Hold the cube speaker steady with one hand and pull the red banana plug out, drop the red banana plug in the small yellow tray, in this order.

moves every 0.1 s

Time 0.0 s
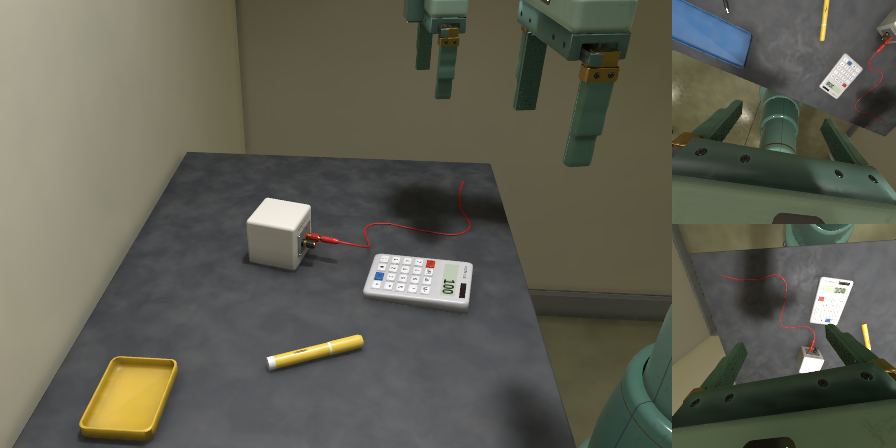C532 R533579474500600500511500401110e603533459 L545558385500600500489500599110e579509321

hold
Re501501506
Re503502515
Re503501519
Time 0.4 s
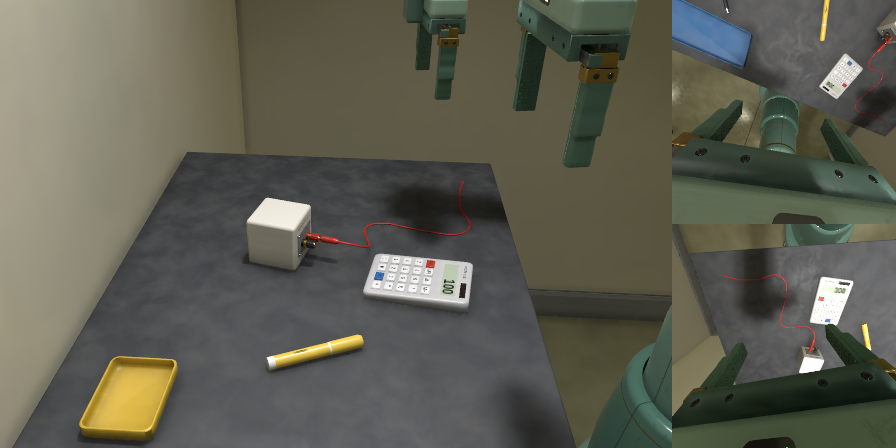C532 R533580474500600500511500401110e603533462 L545558385500600500489500599110e579509321

hold
hold
hold
hold
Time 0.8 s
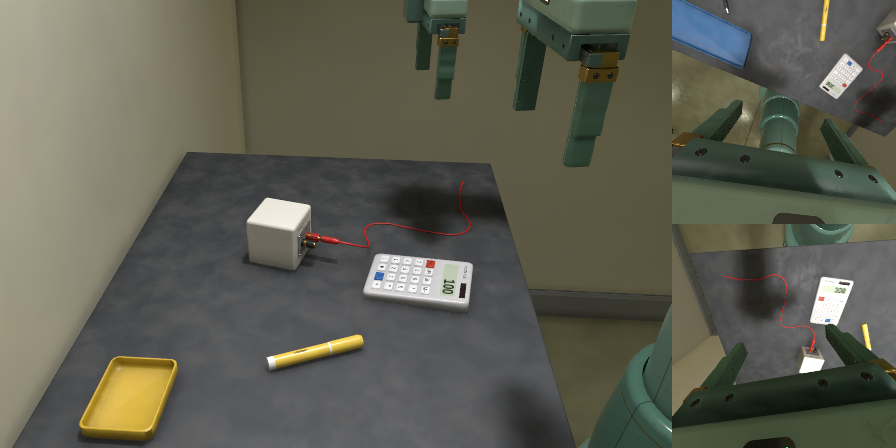C532 R533580474500600500511500401110e604533464 L545558385500600500489500599110e579509321

B501496494
B505487479
B508476462
B511468449
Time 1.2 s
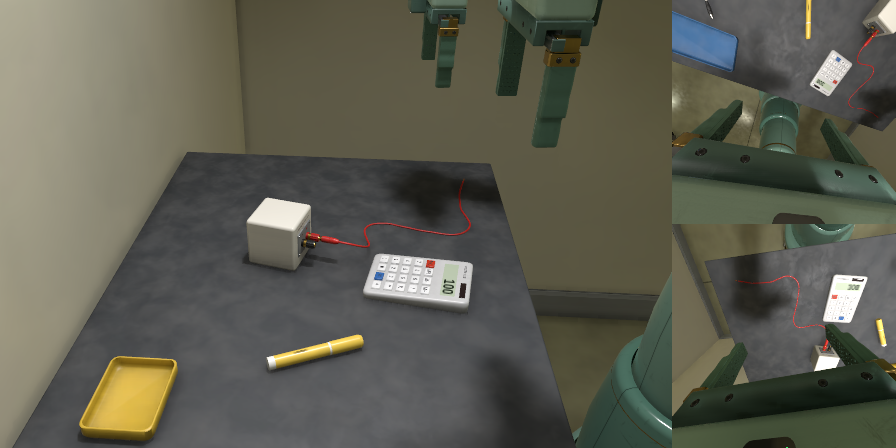C532 R536579487500600500503500400110e605533471 L541558398500600501497499600110e571509330

B512464444
R500500502 B511466447
B509474458
B505485475
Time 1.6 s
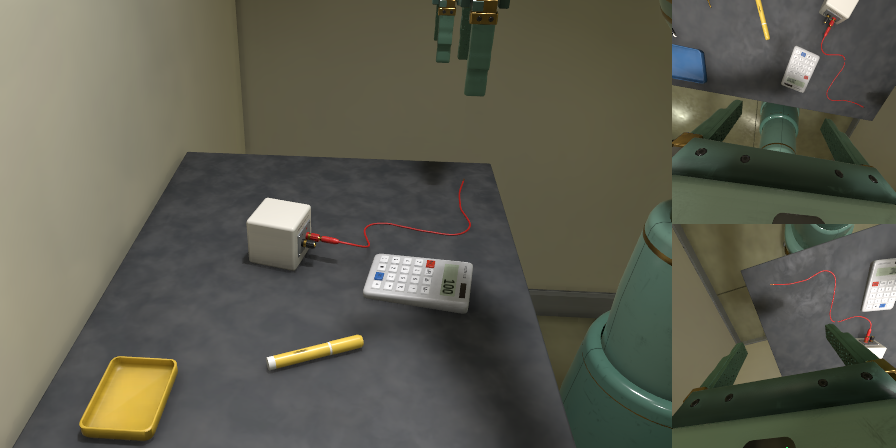C532 R543580515500600499489499401110e609533488 L535558425501600500511500599110e555509353

L502499494
hold
hold
hold
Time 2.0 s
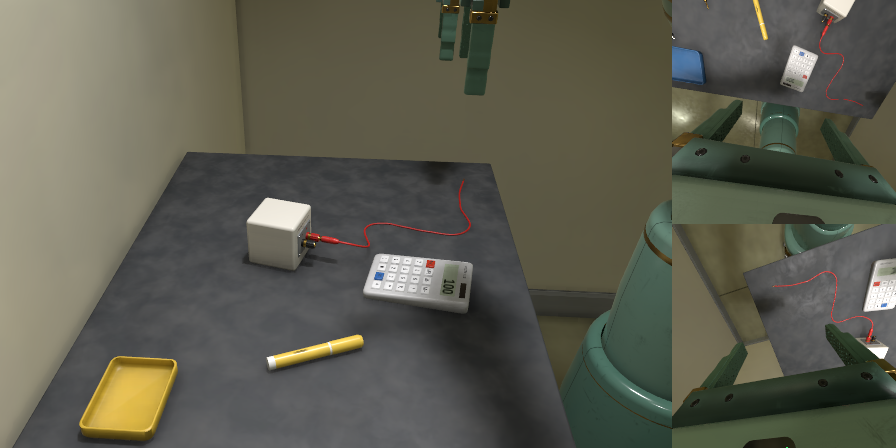C532 R543579514500600500488500401110e610533489 L535558425500600501512499599110e553509355

hold
hold
hold
hold
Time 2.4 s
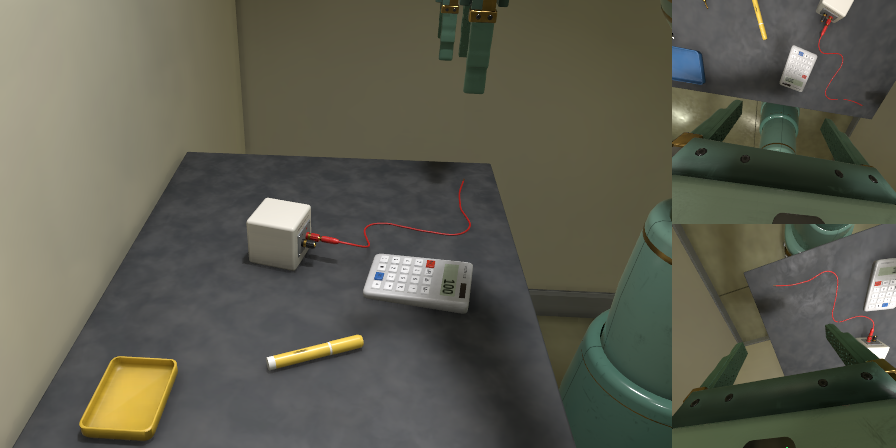C532 R543579514500600500489500401110e610533489 L535558425500600500512500599110e553509355

hold
hold
R497499498500495500500 L499500502500500501500
R493497495500490500500 L497499503500501502500
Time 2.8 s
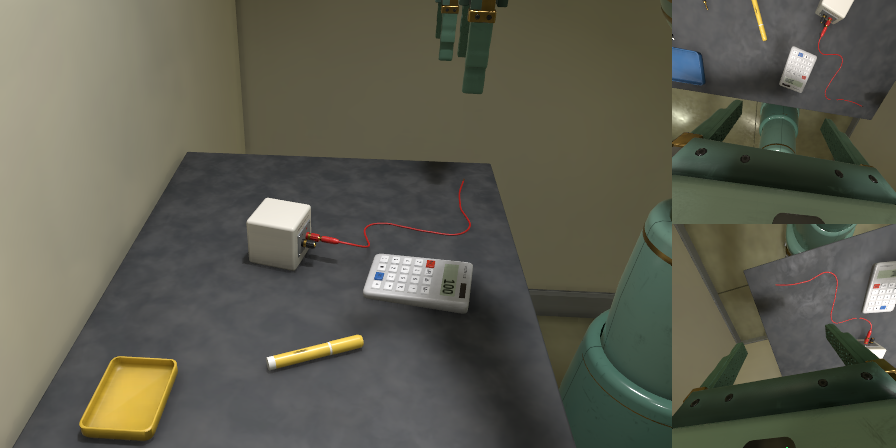C532 R542579514500600500494500400110e610533489 L535558426499600500512500599110e553509355

R490495493500485499500 L495499503500501503500
R488494491500482499500 L494499504501501503500
R487495491500481499500 L494499506501501503500
R487495491500481499500e491497512 L494499506501501504500
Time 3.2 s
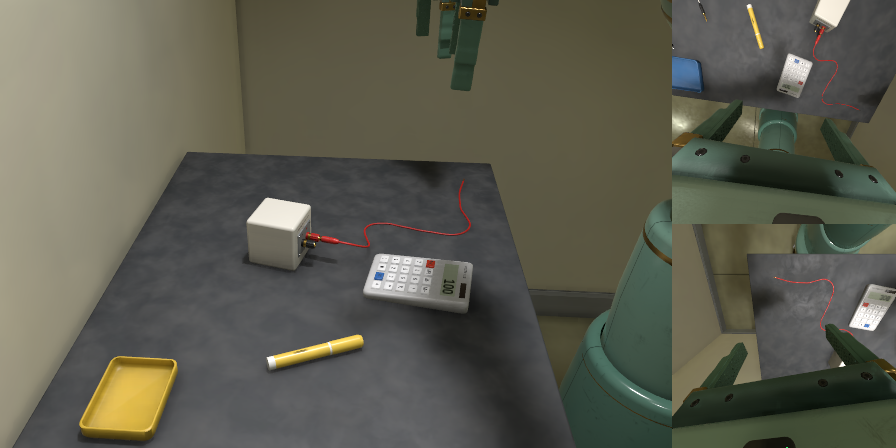C532 R537577510502600500521500402110e606532493 L532558428495600501514499599110e553509357

R487494491500481499500e490496513 L494499505500502504500
R488494491500481499500e490496510 L495500504500502504500
R487494490500481500500e489496507 L494499504501501504500
R487494491500481500500 L494499505501501504500
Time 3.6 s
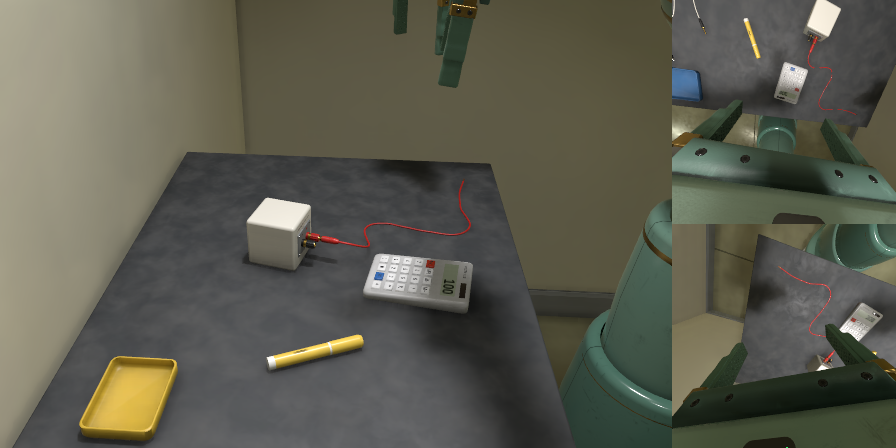C532 R531575506503600502548500412110e601530497 L529558430489599502516500599110e553509358

R487494491500481499500 L494499505501501504500
R487494491500482499500 L494499505501501504500
R487494491500481500500 L494499505501501503500
R487494491501481500500 L494499505500502504500
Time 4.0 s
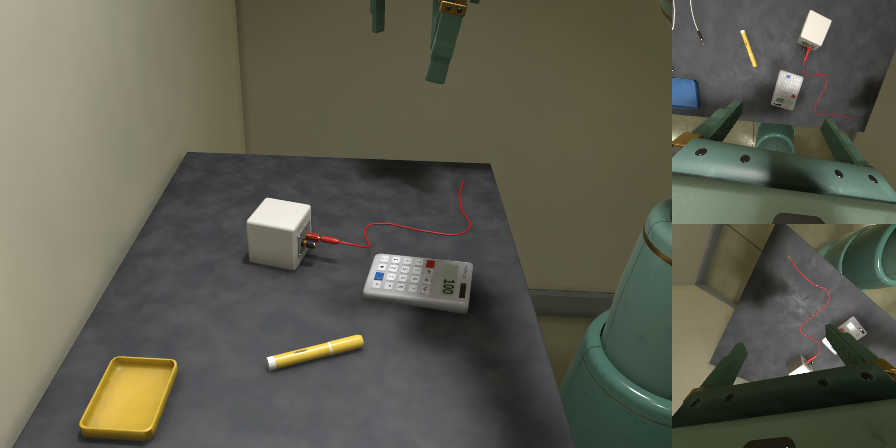C532 R525572502503600503571499430110e596528499 L526558432484599503517500598110e553509360

R488495491501481500500e488494506 L494499505500502504500
R487495491500481500500 L494499505501501504500
R487494491500481500500 L495499505501501504500
R487494491501481500500 L495499505501501503500
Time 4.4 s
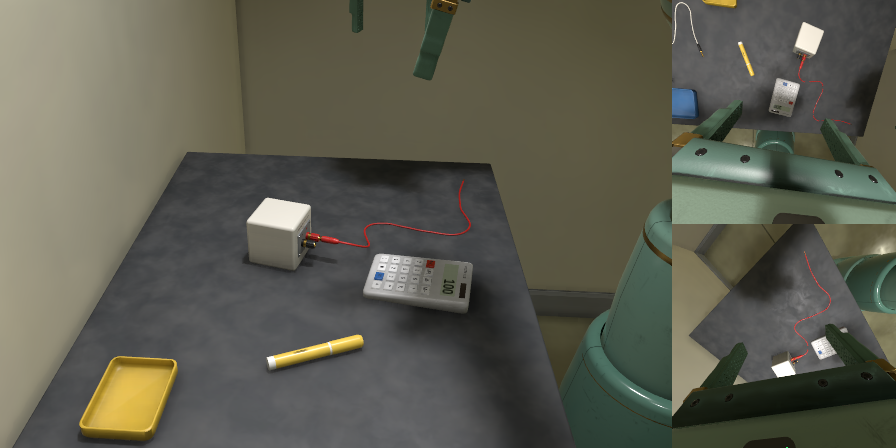C532 R520570498503600505589500454110e590525501 L524558434478598504520500598110e553509361

R487494491501481499500 L494499505501501503500
R487494491501481500500 L494499505501501504500
R487494491500481500500 L494499505501502504500
R487495491500481500500e488494493 L494499505501502504500
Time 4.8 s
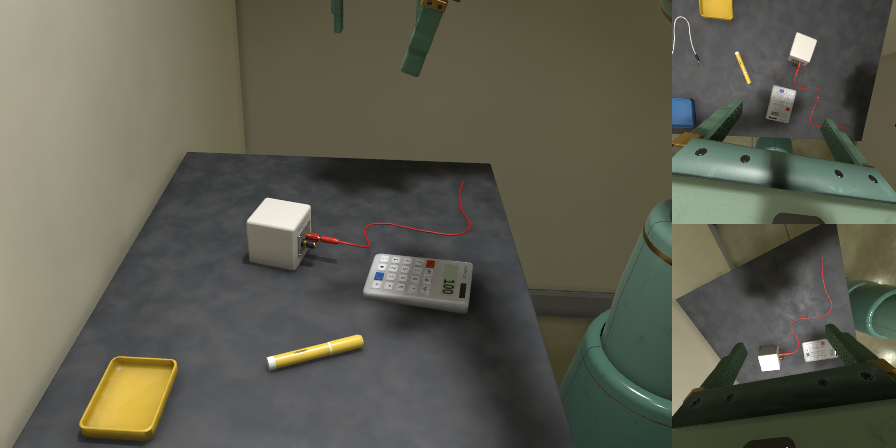C532 R514568494502600507598499481110e585522501 L521557436473596506522500598110e553509363

R487494491501482500500 L494499505501501504500
R487494490501482500500e490495491 L494499505501501504500
R487494491501481501500e490495490 L495499505501501503500
R486494491501481501500e490494492 L495499505501501503500
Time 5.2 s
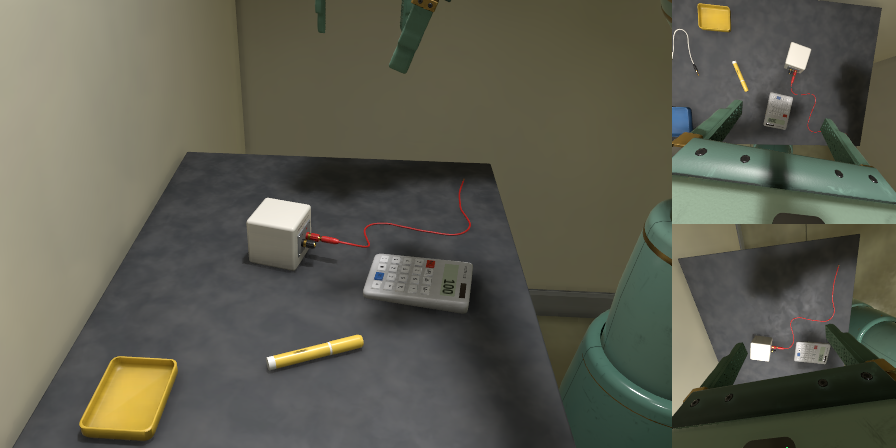C532 R508566490500600508599500510110e580519497 L518557438468595508523500597110e552509364

R487494491501481500500e490494493 L495498505501501504500
R487495490501481500500e490495490 L494499505501502504500
R487494490501481501500e491494491 L494499505501502504500
R486494491501481501500e491493493 L494498505501501504500
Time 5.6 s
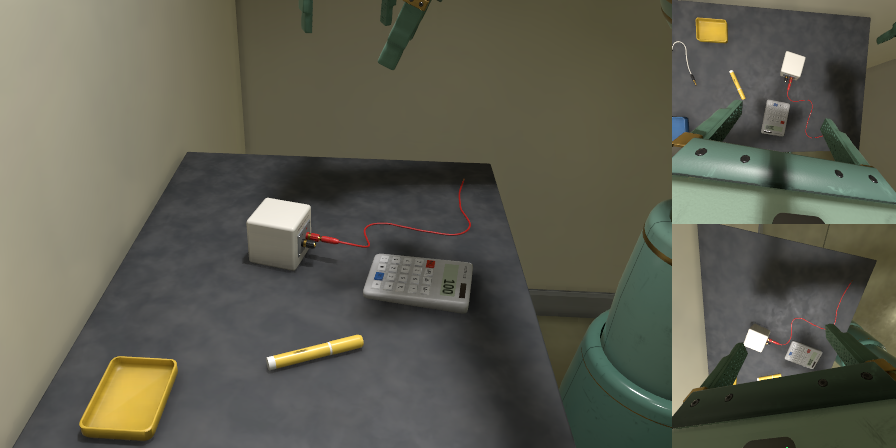C532 R502563486497600509592500538110e575517493 L515557441463592510525500597110e552509365

R486494491500481501500e491493490 L494498505501501504500
R487494490500481501500e492493490 L494499505501501503500
R487494490501481501500 L494499505501501503500
R487495491501481501500e491492491 L495499505501501504500
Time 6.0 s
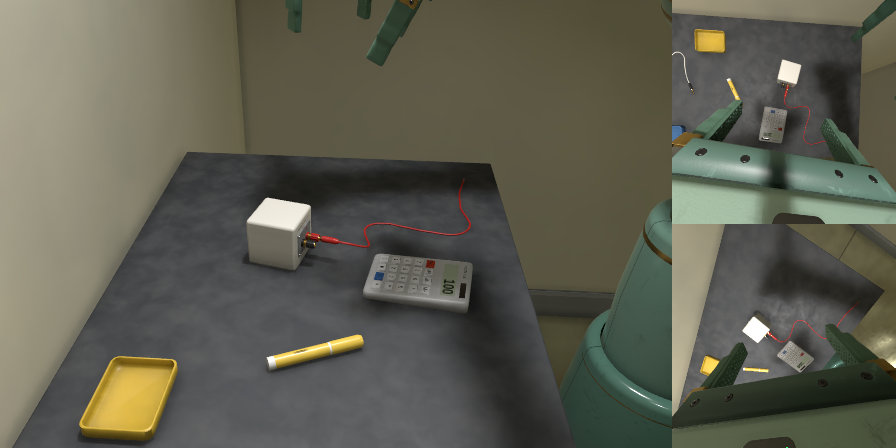C532 R496561482493599509577500564110e571513489 L512556443459590511527500596110e552508366

R487495490500481501500e492493489 L495498506501502504500
R487494490500481501500 L494498506501502504500
R486494490501481501500 L494499505502501503500
R487494491501481501500e492491489 L494499505502501503500
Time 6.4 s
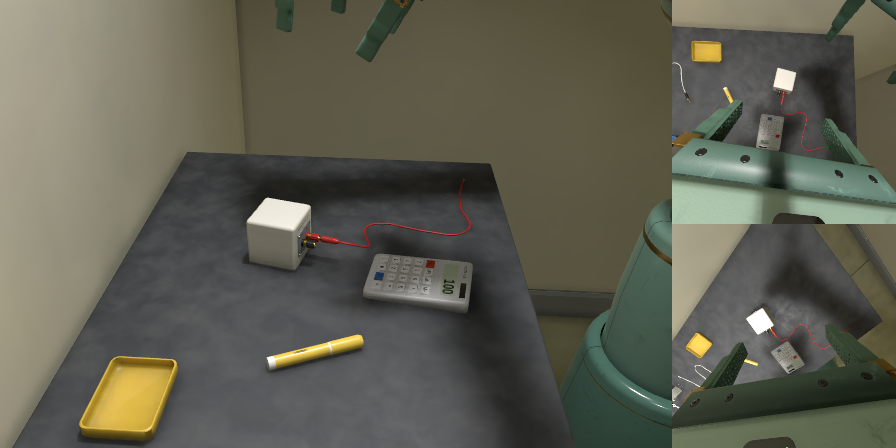C532 R490559477490599507555500583110e567509486 L510556445454588514529500596110e551508367

R487494490500481501500 L494499505501501504500
R487494490500482501500 L495498505501501504500
R490495492500486501500 L496499504501501503500
R493497494500490501500 L498499503501501502500
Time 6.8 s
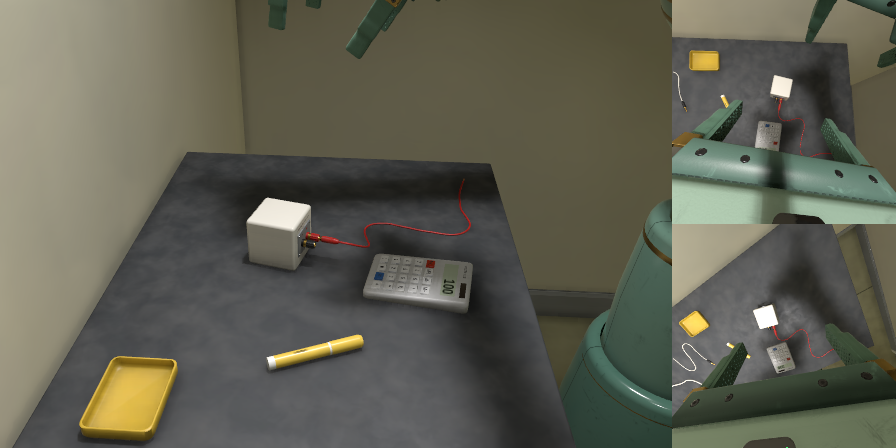C532 R485557473488599504534500594110e563504482 L507556447450585516530500595110e551508368

R496498497500494501500 L499499501
hold
hold
L501500500
R501500501
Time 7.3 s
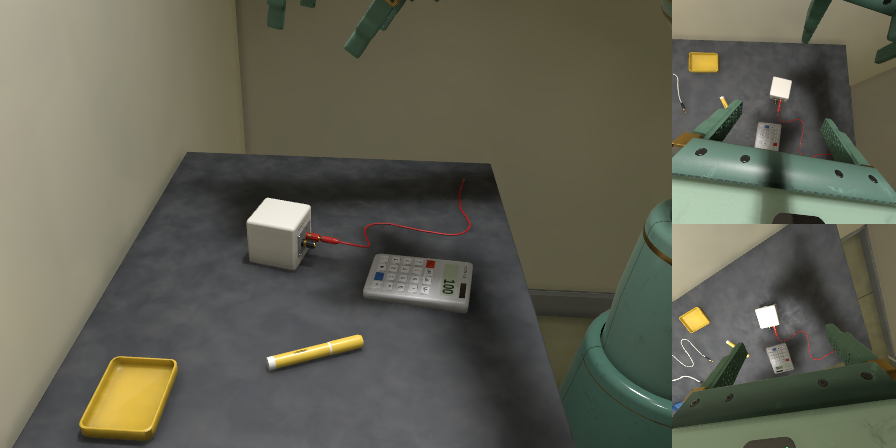C532 R484557473487599504530500595110e563504482 L507556447450585516530500595110e551508368

hold
hold
L501499500
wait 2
L501500500
hold
R500501500 L501501500
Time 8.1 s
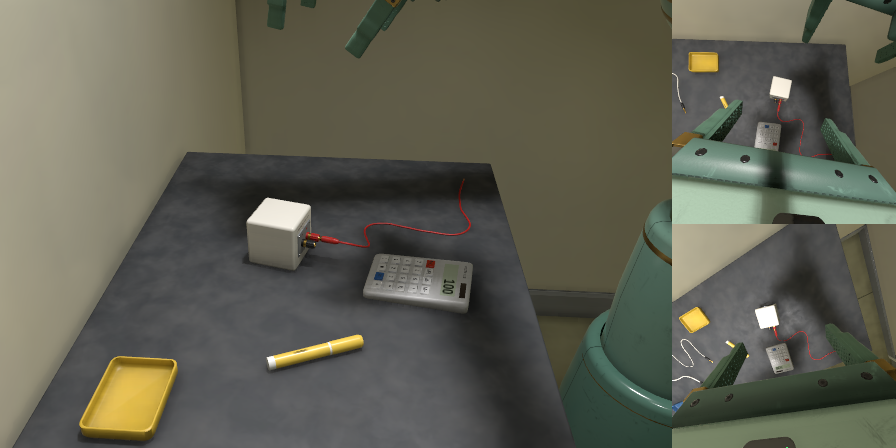C532 R484557473487599504530500595110e563504482 L507556448450585516530500595110e551508368

R500504500e500505500 L501504500e506511502
R501509499e500511501 L500509500e510521503
R501514500e500516501 L500513500e511526503
R500517500e500519500 L500517500e510528504
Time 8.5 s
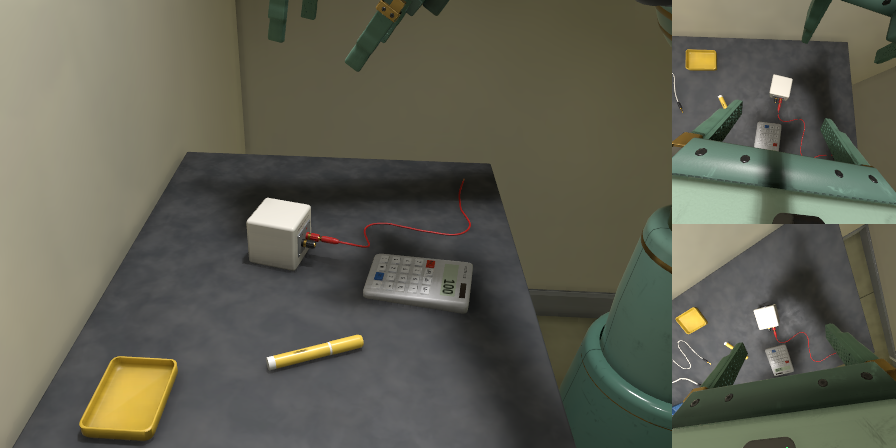C532 R484562473487599504530500595110e563508482 L507561448450585516530500595110e555515369

R500522500e500521499 L501522500e510531504
R501526500e500522499 L500526500e511531504
R501525500e500521499 L501525500e510529504
R500521500e500520500 L501521500e508526503
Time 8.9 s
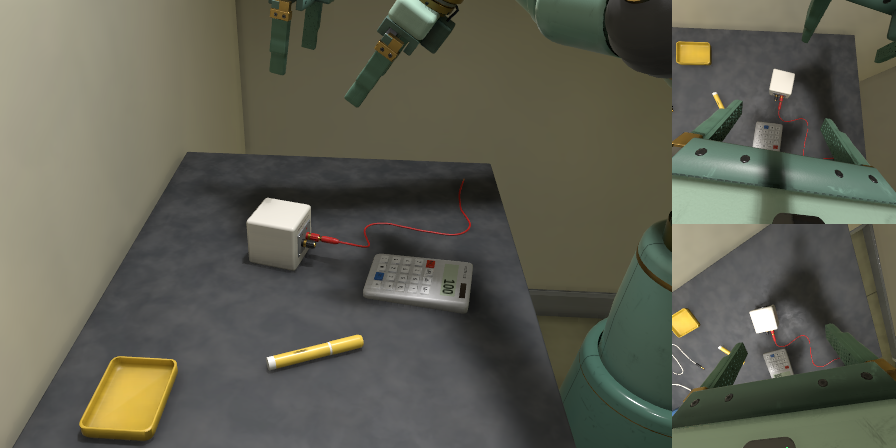C532 R484573473487599504530500595110e563517482 L507571448450585516530500595110e559528371

R500519500e500520500 L500519500e506525503
R500518500e500521500 L500519500e505525503
R501520499e500522500 L500520500e505525503
R501521500e500522500 L501521500e506525503
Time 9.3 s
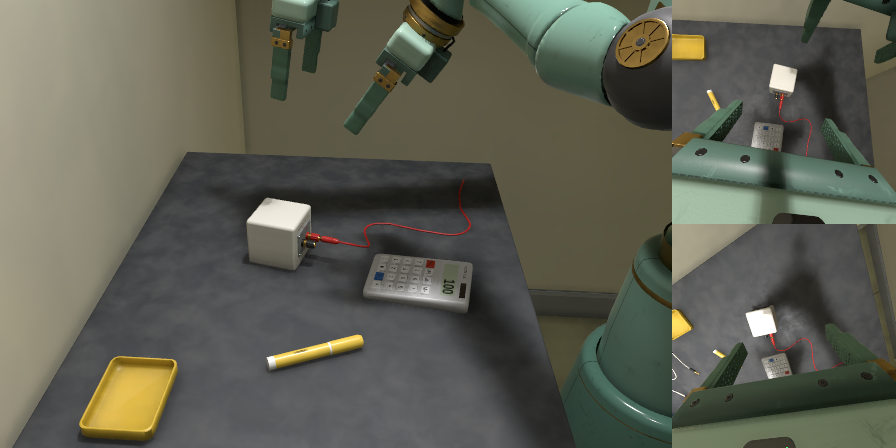C532 R484582473487599504530500595110e563526482 L507580448450585516530500595110e562539372

R500520500e500521501 L501520500e506525503
R500520500e500521500 L501520500e505525503
R500519500e500522500 L501519500e505525503
R501520500e500522501 L500520500e505525504
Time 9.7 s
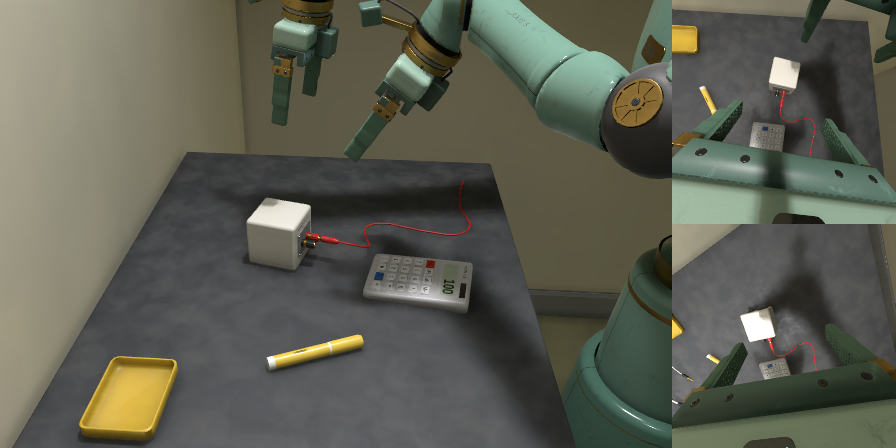C532 R484591473487599504530500595110e563536482 L507589448450585516531500595110e564550373

R500519500e500521501 L500519500e505524504
R500520500e500521500 L501520500e505524503
R500520500e500522500 L501520500e506525504
R501520500e500523501 L500519500e506525504
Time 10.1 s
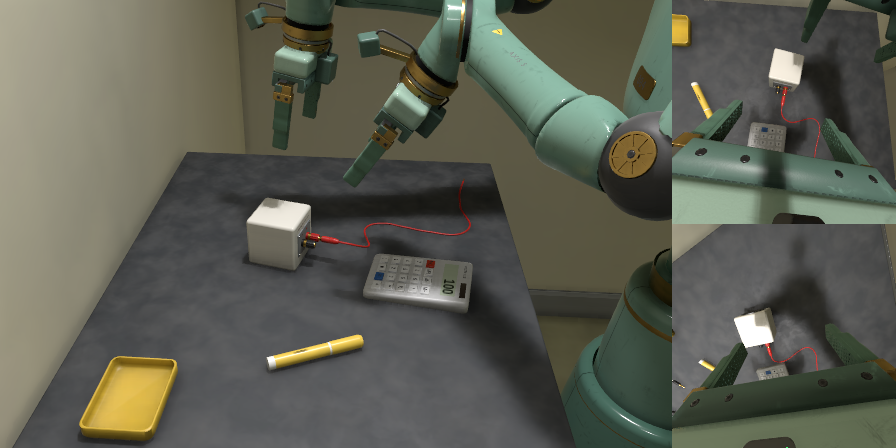C532 R484600473487599504530500595110e563545482 L507598448450585516530500595110e566561374

R501519500e500522501 L500519500e506525504
R501519500e500522501 L500519500e506524504
R500519500e499522501 L501519500e506524505
R500519500e499522501 L501519500e507525506
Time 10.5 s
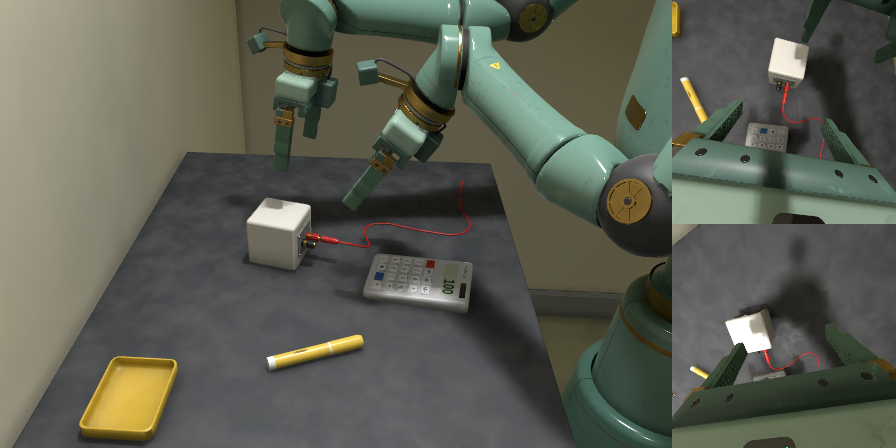C532 R484608473487599504530500595110e563555483 L507607448450585516530500595110e569572376

R500519500e500523501 L500519500e509526507
R501518500e500523501 L500518500e510526508
R501514500e499523502 L501514500e510525509
R500509500e499516502 L501509500e510519510
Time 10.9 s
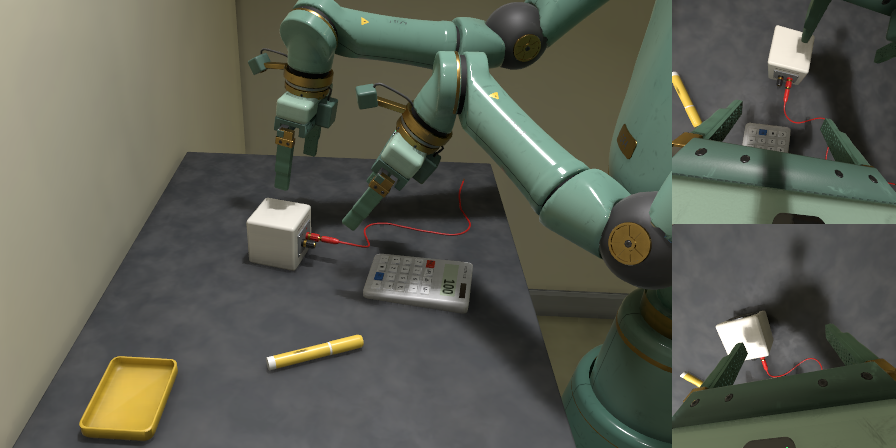C532 R484615473487599504530500595110e562565483 L507614447450585516531500595110e573583379

R500504499e499507501 Le510511509
hold
R501500500
hold
hold
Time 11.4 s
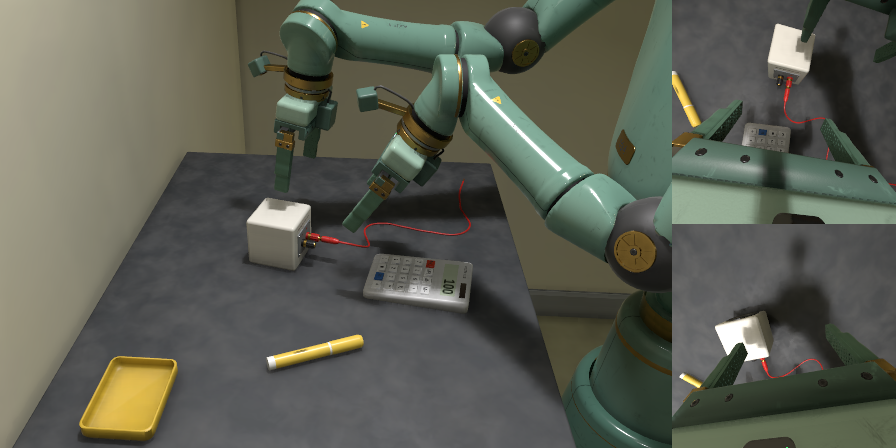C532 R484616473487599504530500595110e562567484 L507614448450585516530500595110e576586382

L500500500
R501499500e500504501 L500499500e501503503
Re499509503 Le501508505
Re498513504 Le500513505
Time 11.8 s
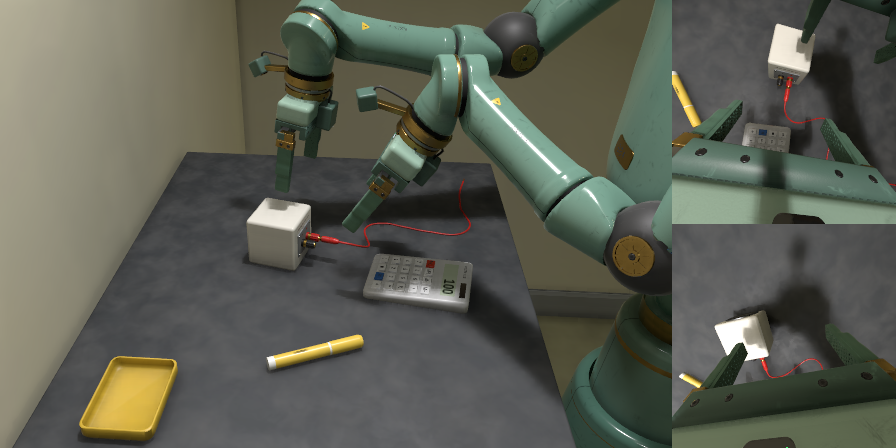C532 R484616473487599504530500595110e562568484 L507614448450585516531500595110e576588382

Re497515505 Le500515506
Re496516506 Le500517508
Re495515506 Le499516508
Re495513506 Le499514507
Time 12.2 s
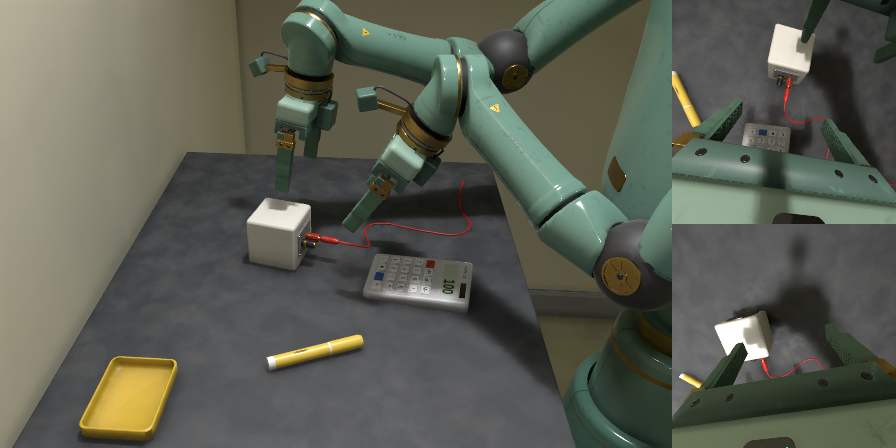C532 R484616473487599504530500595110e561575486 L507614448450585517531500595110e576595385

R500500500e496510505 L500500500e499511506
R500501500e497507503 Le500507504
hold
hold
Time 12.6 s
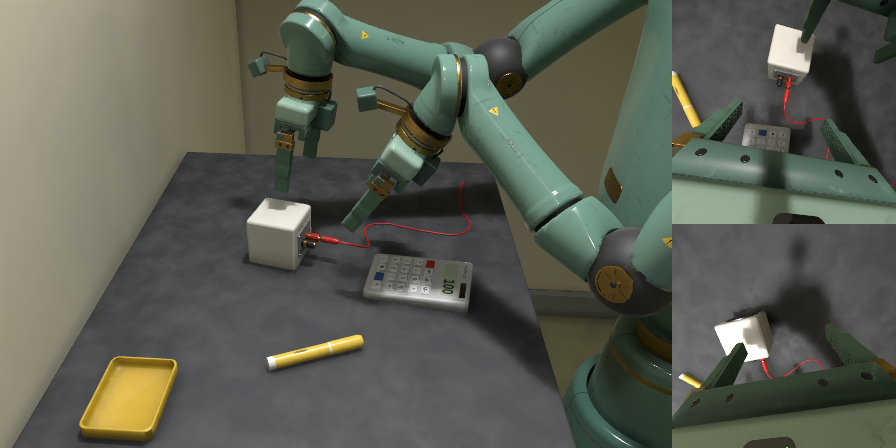C532 R484616473487599504530500595110e559578488 L507614448450585517531500595110e576598387

hold
hold
R491500492 L493507504499500500460
R481500483 L486515509499500500460
